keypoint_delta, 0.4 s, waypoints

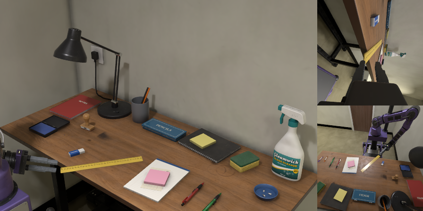R -405 887 1274, 94 29 16, 28 -96 5, 23. Camera 912, -1 45 89, 100 2 0

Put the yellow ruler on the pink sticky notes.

R514550497518441517497438513
